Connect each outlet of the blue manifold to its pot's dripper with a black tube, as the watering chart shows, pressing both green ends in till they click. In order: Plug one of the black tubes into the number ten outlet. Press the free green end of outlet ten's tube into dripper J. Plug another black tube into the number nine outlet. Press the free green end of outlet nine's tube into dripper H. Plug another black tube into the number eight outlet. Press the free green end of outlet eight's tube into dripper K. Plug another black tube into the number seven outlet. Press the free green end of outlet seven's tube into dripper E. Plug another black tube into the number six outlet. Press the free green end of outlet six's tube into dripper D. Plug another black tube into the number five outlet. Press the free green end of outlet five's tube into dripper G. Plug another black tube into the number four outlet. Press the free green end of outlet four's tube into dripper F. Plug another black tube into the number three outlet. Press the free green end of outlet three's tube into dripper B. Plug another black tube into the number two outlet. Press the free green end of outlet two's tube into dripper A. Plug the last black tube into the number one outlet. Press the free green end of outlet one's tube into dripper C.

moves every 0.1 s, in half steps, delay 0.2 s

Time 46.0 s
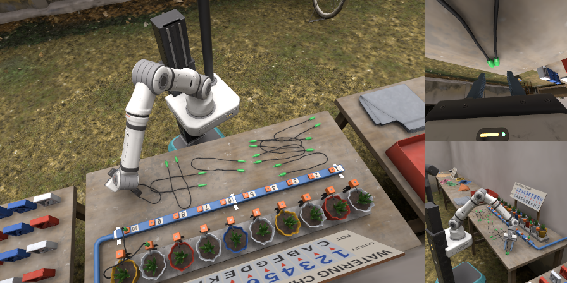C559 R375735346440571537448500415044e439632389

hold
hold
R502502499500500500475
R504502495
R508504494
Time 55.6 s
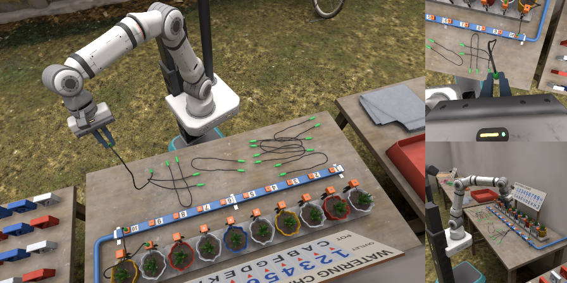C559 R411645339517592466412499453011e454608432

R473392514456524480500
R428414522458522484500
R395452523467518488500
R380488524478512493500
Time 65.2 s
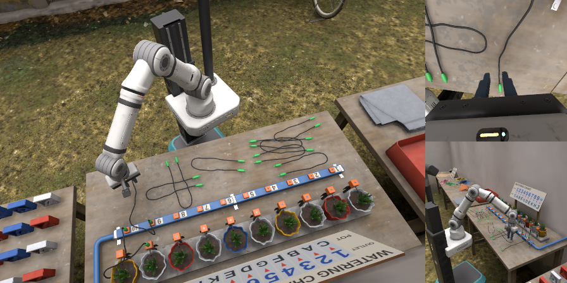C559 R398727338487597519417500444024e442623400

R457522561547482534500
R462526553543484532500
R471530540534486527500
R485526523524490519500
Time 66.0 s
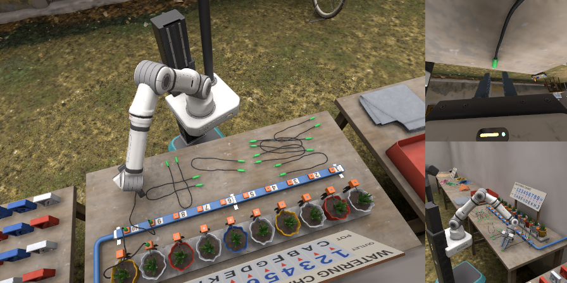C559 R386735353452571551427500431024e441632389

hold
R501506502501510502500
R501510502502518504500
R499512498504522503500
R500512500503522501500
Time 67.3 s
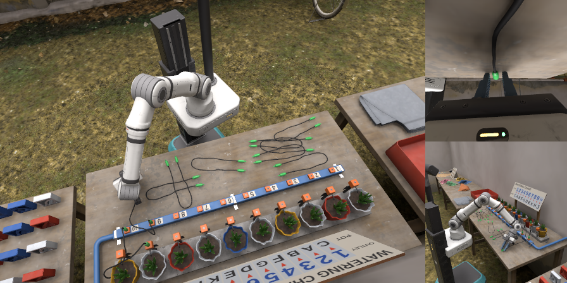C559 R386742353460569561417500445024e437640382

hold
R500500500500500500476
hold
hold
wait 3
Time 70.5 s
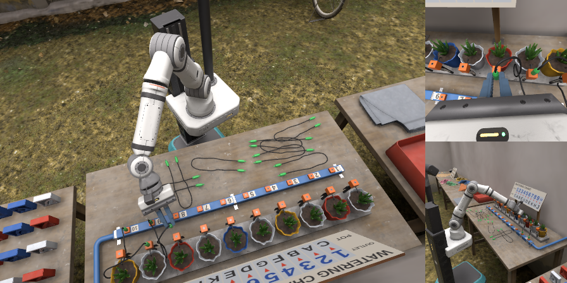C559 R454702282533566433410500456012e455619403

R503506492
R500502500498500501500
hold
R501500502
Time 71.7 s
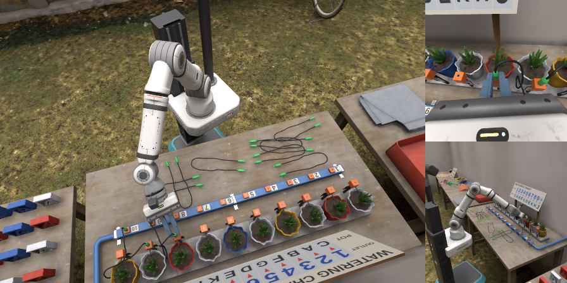C559 R455706280535561429410500456012e454621399

R500534500506500503500
R500532500509500504500
R500520500509500504500
R500520500505500502500
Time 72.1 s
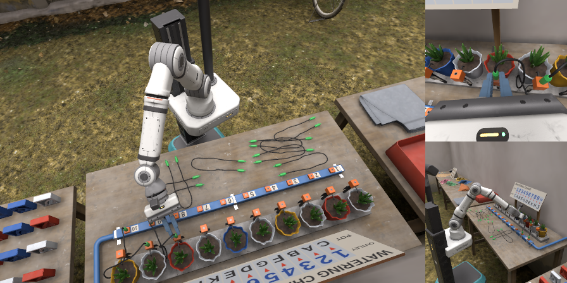C559 R455709280534563430410499456012e454622398

R500518500501500497500
R500510500499500498500
R499500503500500500500
hold
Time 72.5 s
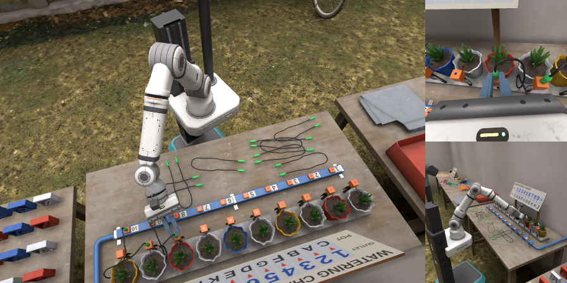C559 R455709280534561429410499456012e454622398

hold
R500498500500500500500
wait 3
R501498502500500500512
hold
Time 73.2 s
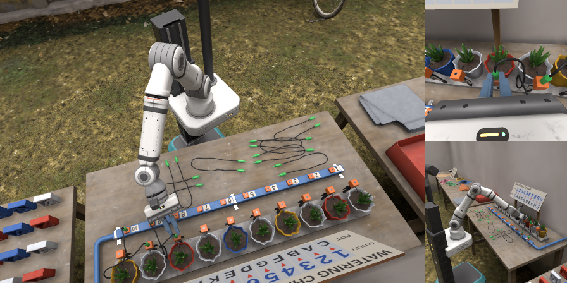C559 R455709280534561429410499456012e454622398

hold
hold
R498500501
R492492515
R485482537503500501500
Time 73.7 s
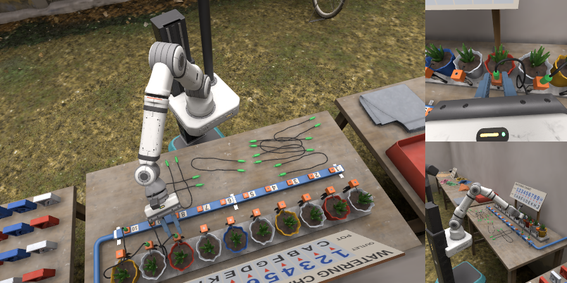C559 R455709280534561429410499456024e454622398

R479476560514500506500
R476476576526500511500
R476482584532500515500
R475488587538500516500
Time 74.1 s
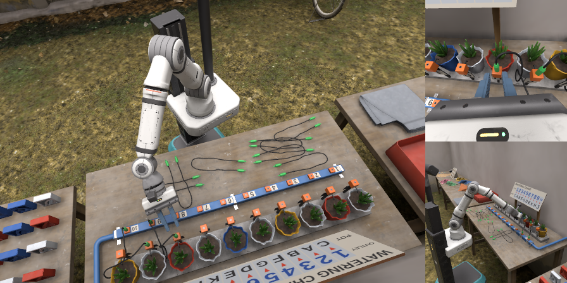C559 R451704292532569435410500456024e455616408

R475496594544500520500
R472500602550500523500
R471504610554502526500
R469510613557502527500
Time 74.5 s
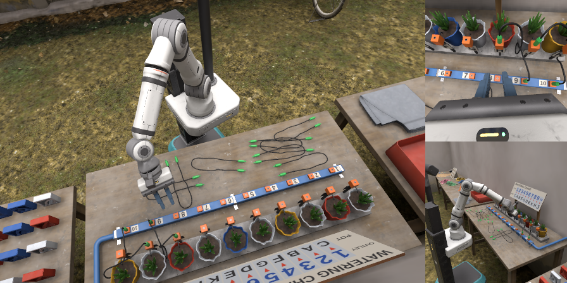C559 R446702309522587455410500456024e458611418

R469518613557500527500
R470524610556500525500
R473532609556502525500
R473542604556502525500
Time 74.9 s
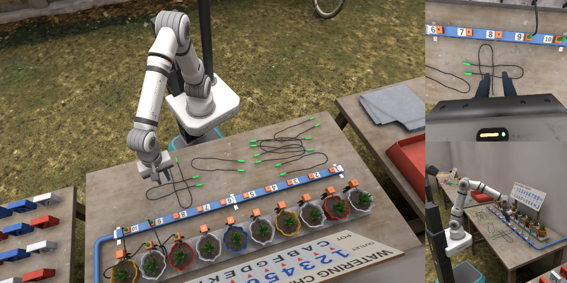C559 R438706336501600498409500457024e459610421

R476554596556500525500
R479564585555500523500
R484574569552500522500
R486582552550500522500
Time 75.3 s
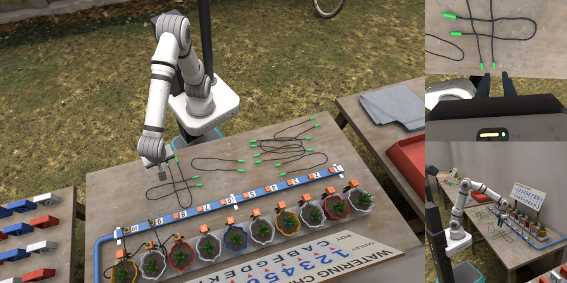C559 R433715355485593533409500458024e459613413

R492574531541500519500
R498558514530500514500
R501534506517500507500
R499514503
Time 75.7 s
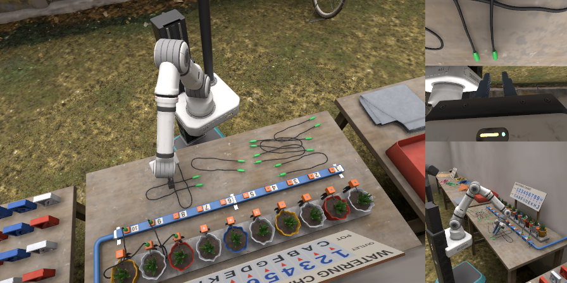C559 R431731364472574561409500459024e458624394

hold
R500498500500500500500
hold
R500500500
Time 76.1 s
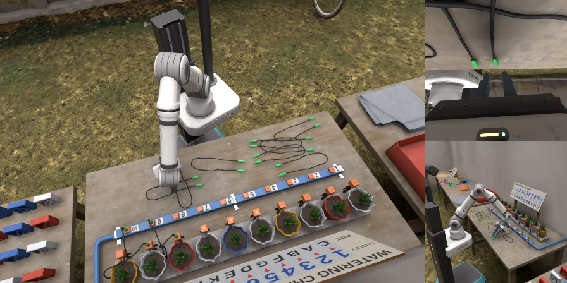C559 R431735365471571564409500459024e458626392

R500516500500496500500
R499532498500492500500
R499536498500494500500
R498528501
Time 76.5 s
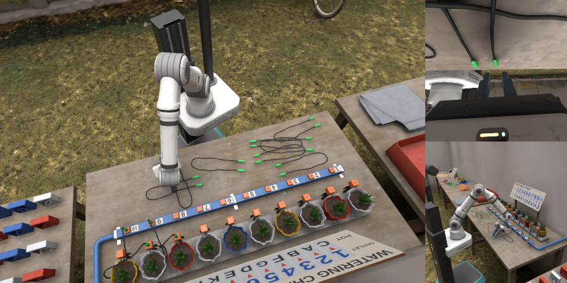C559 R431737365470571564410500457024e458627390

R498518501
R500510500
hold
R500500500
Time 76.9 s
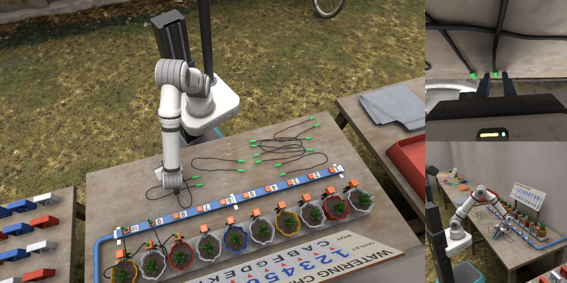C559 R431742365468571563411500455024e458629387

hold
hold
R500500500500500500476
hold
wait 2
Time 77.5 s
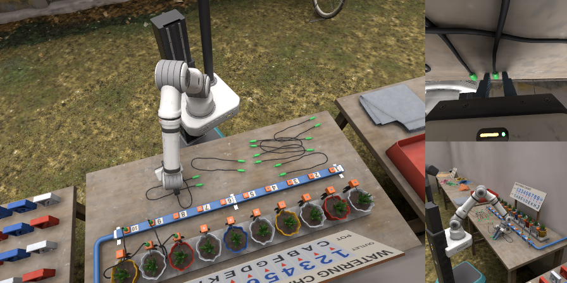C559 R431743365468571563411500455021e458629387

hold
hold
R500488500
R500462500497500499500
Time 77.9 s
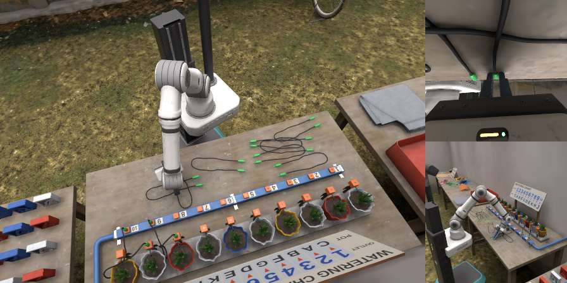C559 R431742365468571563411500455012e458629387

R502432499492500497500
R507402496482502491500
R513386491475504486500
R518380486467504484500
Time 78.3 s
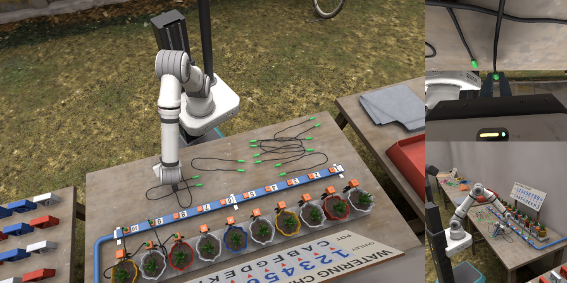C559 R432725364472578556410500456012e459621398

R520382483464506483500
R522382482462506484500
R525382478462506484500
R526380477461506482500
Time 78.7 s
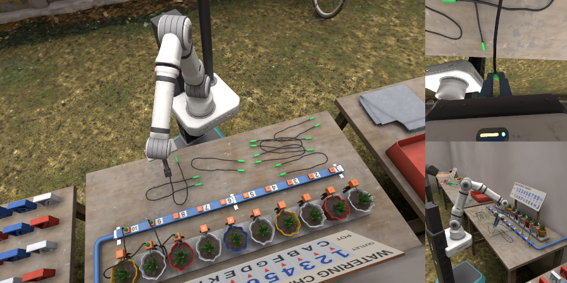C559 R436702361484592536409500459012e462609423

R526380477459506483500
R526378480458506484500
R527378479458504484500
R526378477458504484500
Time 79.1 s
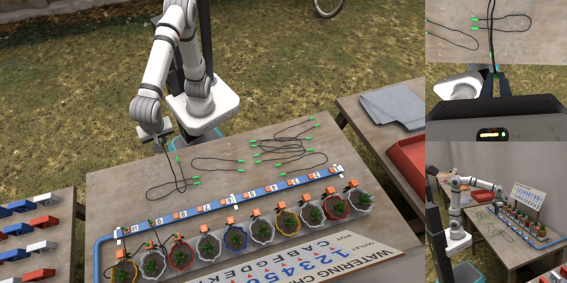C559 R442675356497600507407500463012e465605442

R522376477458506484500
R514372479458506484500
R497374481456506485500
R472380485456506485500
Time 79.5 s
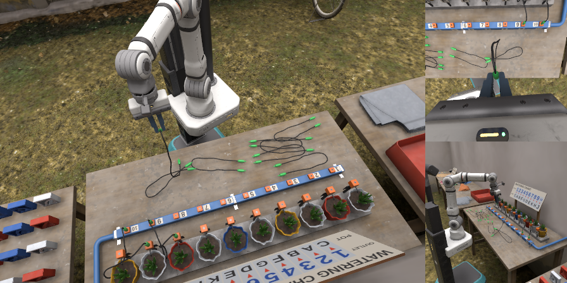C559 R446647351509596475406500467012e469605454

R442396492454506486500
R410424500455506487500
R389454508460506489500
R379482514471506492500
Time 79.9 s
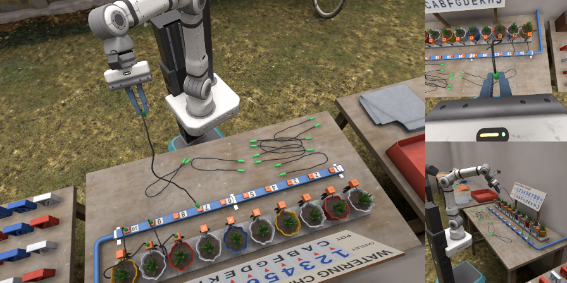C559 R435625350518581444405500470012e472605458

R376506517482504496500
R377528519
R388552518
R405580513500500500500
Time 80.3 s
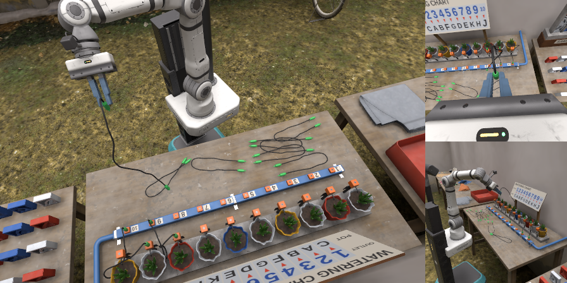C559 R405626354520571432404500472012e467605451

R430602509
R458616506
R485624501
R506626495
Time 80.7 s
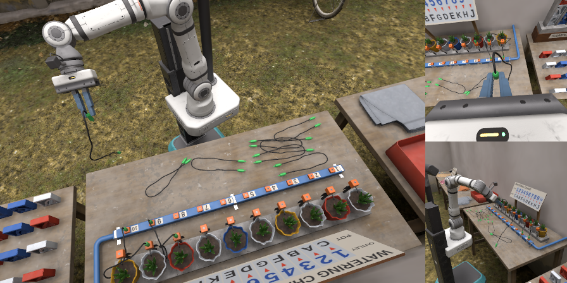C559 R392645356520571432404500472012e459605447

R519624485
R535618475
R547610464
R558600456
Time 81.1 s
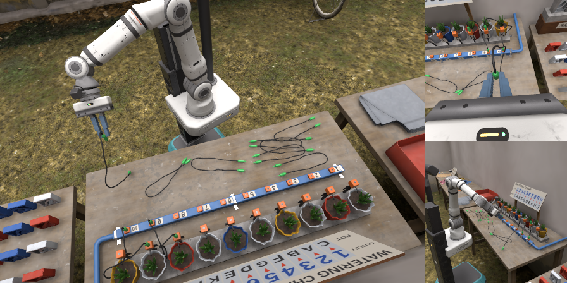C559 R397675351520571432404500472012e458605445

R568590449
R576578442
R582568437
R584562432
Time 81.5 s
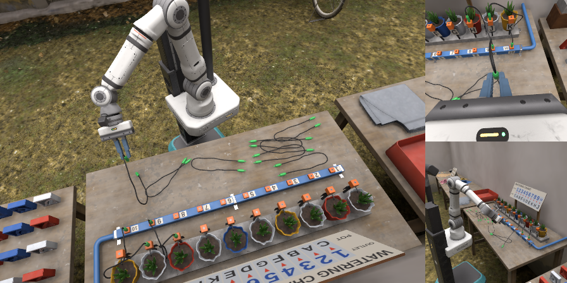C559 R411693341520571432404500472012e456606440

R584556427
R586548422
R585536416
R582518406
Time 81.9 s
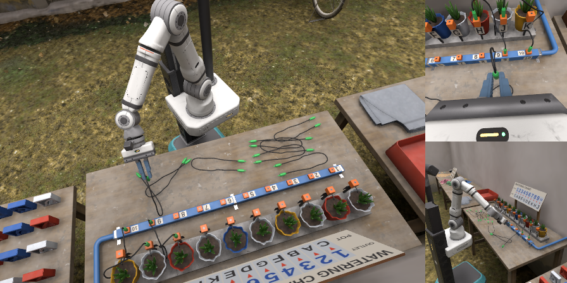C559 R429706326520571433404500472012e455608430

R575518405500500500500
R562542416
R545564438
R522568468
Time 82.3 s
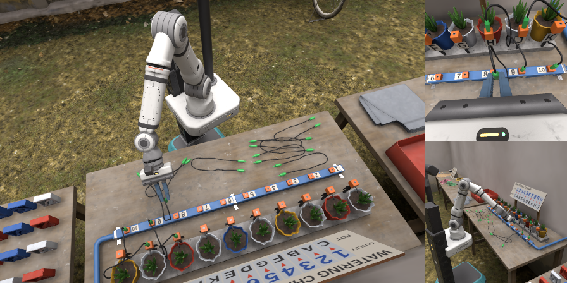C559 R447715305519572433404500472012e456612416

R504554491
R497526499
hold
hold
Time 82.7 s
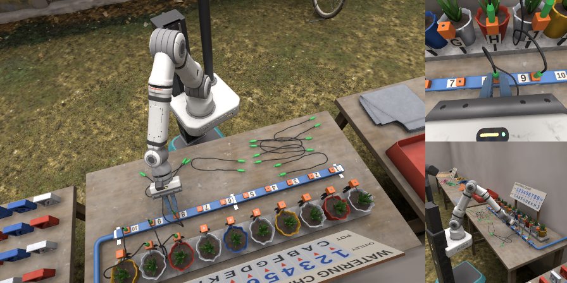C559 R448725303520571433404500472012e455617407

hold
hold
hold
hold
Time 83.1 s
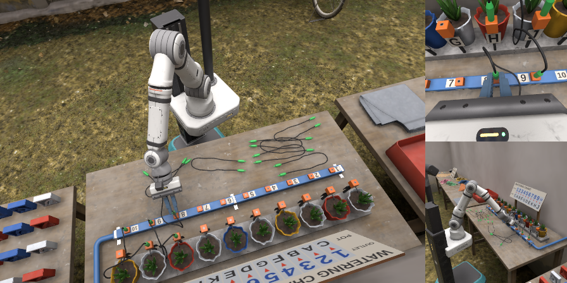C559 R448725303519571433404500472012e455617407

hold
R500500500
hold
hold
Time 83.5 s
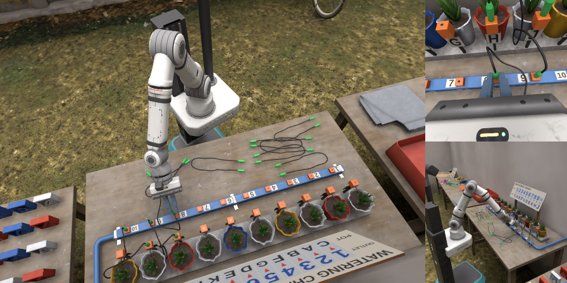C559 R448724303520571433404500472012e455617407

hold
R501510497498502501500
R501518497
R501518497497500499500
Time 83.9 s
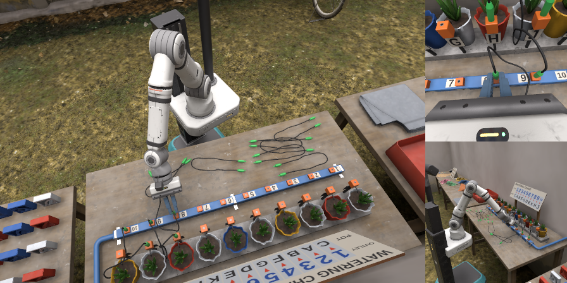C559 R448725303519571432404500473012e455617406

R500514500
R500516500500500500500
R500520500503500501500
R500526500505500502500
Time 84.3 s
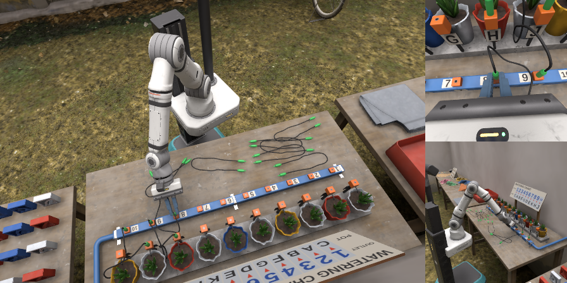C559 R449728302519570431404500473012e454618404

R500532500507500501500
R502528499510500502500
hold
R500520500505500502500
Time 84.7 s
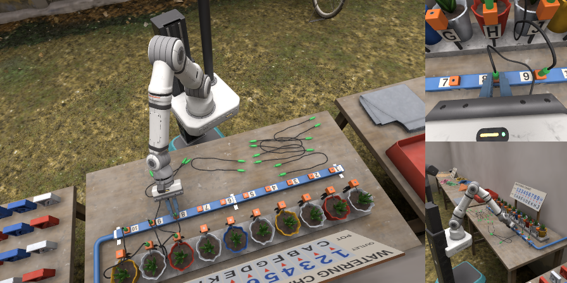C559 R449730302519571432404500472012e454619402

R500518500500500500500
R500510500500500500500
R500504500500500500500
R500502500
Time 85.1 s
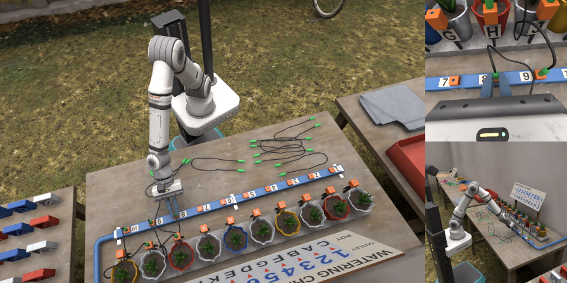C559 R449731302519570431404500472012e454619402

hold
hold
R500502500500500500512
hold
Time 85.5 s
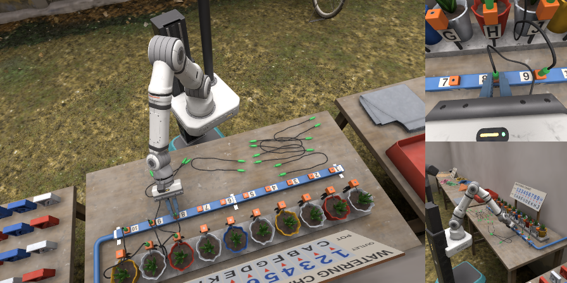C559 R449731302519570431404500472012e454619402

hold
hold
hold
hold
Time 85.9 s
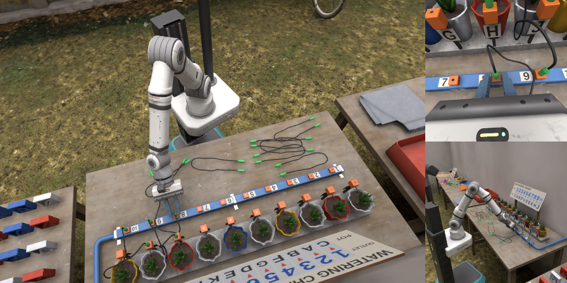C559 R449731302519570431404500472024e454619402

R496492509503500501500
R489482526
R485478537507498501500
R484482535515496503500
R484488531522496507500
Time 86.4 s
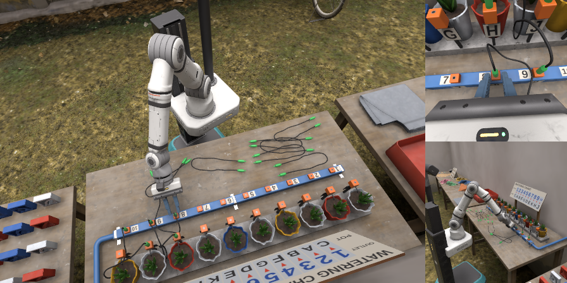C559 R447728307520572433404500472024e454617407

R483492529524496508500
R482494530526496507500
R479496533529496508500
R476496540535494511500
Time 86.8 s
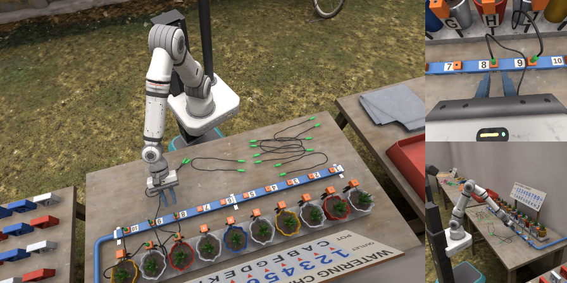C559 R443726314517583447405500469024e454614411

R469498550544492515500
R462500556550490519500
R455502562556490521500
R454504564558490524500
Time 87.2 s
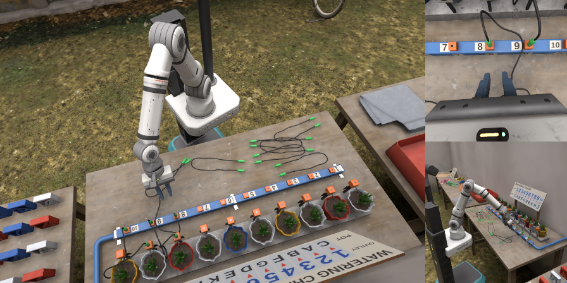C559 R437725322511595471407500464024e454615411

R454508562559490526500
R455510562559488526500
R455514562559488526500
R455520562557488527500
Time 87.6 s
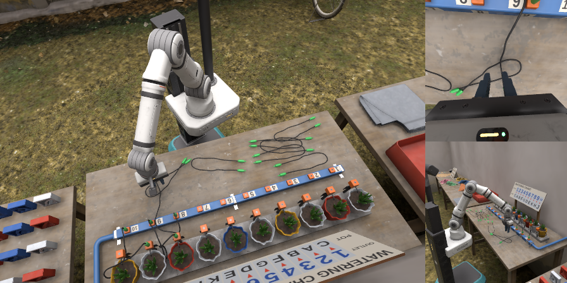C559 R427726336494599513409500458024e453619403

R456524559556488530500
R465528550551490528500
R477532534541492522500
R488526520527494513500
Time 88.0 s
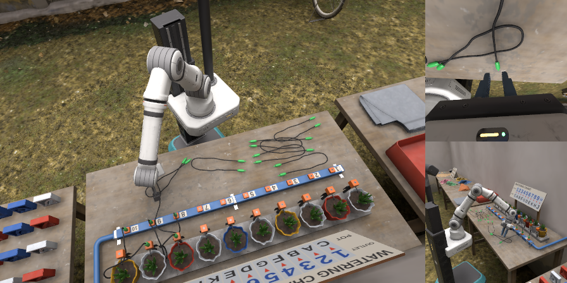C559 R417730348471582549413499450024e452627391

R495512507
hold
R501500502500500500500
hold
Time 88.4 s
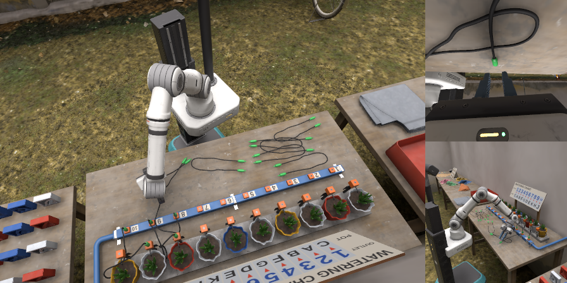C559 R414734352463571560415500447024e452632386

R500510500
R500528500500498500500
R500538500
R500532500500498500500
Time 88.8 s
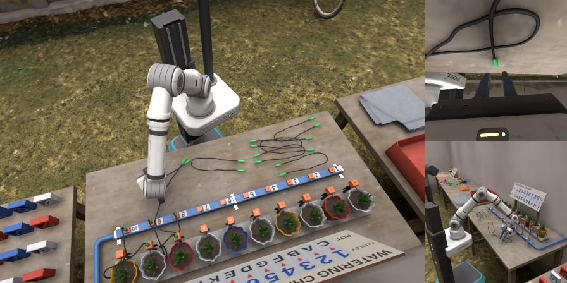C559 R414736352463571560415500447024e452633384

R500520500
R500512500
R500506500
hold
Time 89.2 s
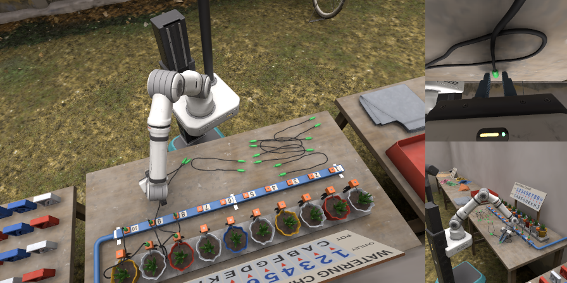C559 R414743352462571560416500446024e451635382

hold
R500500500500500500476
hold
hold
hold
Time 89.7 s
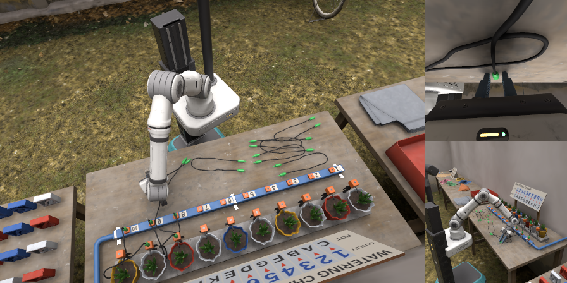C559 R414743352462571560416500446018e451635382

R500496500
R499476498
R500452496496500497500
R499430485486504491500
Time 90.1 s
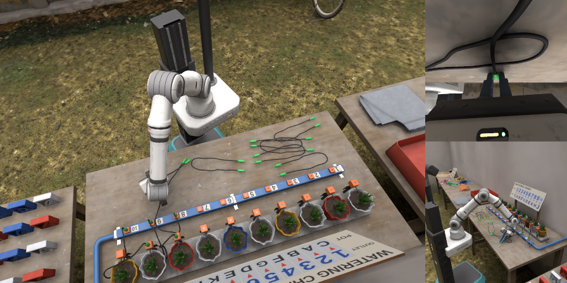C559 R414742352462571560416500446011e451635383

R496416471477506485500
R491416457468508481500
R491420444462508479500
R490428429459508478500
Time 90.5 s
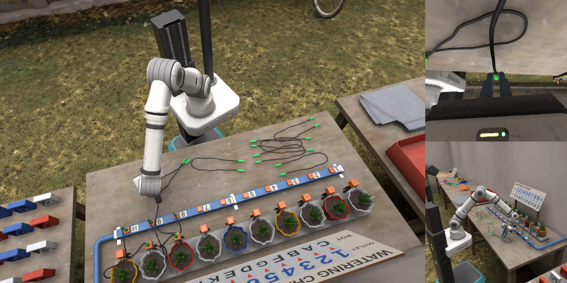C559 R414726347470581551414500449012e451625394

R489436418457508477500
R488446412457510477500
R487452405455510478500
R487462396452510477500
